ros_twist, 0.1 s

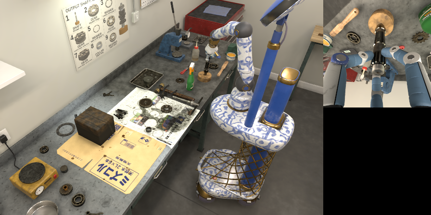R 424 -251 237, 23 -34 -91, 84 54 1, 20, tips 0 -16 142, 19 7 145, -17 8 146. Base. Camera -254 1386 1248, 42 -62 -66, -82 -57 1

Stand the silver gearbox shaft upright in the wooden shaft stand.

twist: {linear: {x: 0.000, y: 0.000, z: 0.000}, angular: {x: 0.00, y: 0.00, z: 0.00}}
gripper: {position: 0.005}
thumb: {thumb_x: 0.000, thumb_y: 0.000, thumb_z: 0.000}
index: {index_x: 0.000, index_y: 0.000, index_z: 0.000}
middle: {middle_x: 0.000, middle_y: 0.000, middle_z: 0.000}
cmd_vel: {linear: {x: 0.000, y: 0.000}, angular: {z: 0.00}}
